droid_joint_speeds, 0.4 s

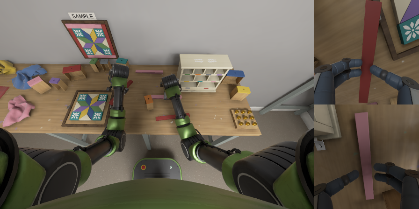R joints -20 15 99 -13 -77 -161, 590 -66 33, 0 0 -100, -100 1 0, 29, tips 0 -24 129, 12 22 131, -12 23 131. L joints -4 19 102 -35 -97 -129, 592 248 73, 1 -1 -100, 52 85 0, 15, tips 0 15 129, 12 -17 131, -12 -17 131. Torso joints 598. Base. Head 0 60. Camera 101 1 747, 50 0 -87, 0 -100 0

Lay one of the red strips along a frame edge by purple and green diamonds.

[0.00, 0.00, 0.00, 0.00, 0.00, 0.00, 0.77, 0.000, 0.000, 0.000, 0.000, 0.000, 0.000, 0.000, 0.000, 0.000, 0.34, -0.20, 0.16, -0.17, -0.25, 0.37, 1.00, 0.000, 0.000, 0.000, 0.000, 0.000, 0.000, 0.000, 0.000, 0.000, 0.000, 0.000, 0.000, 0.000, 0.00, 0.00]
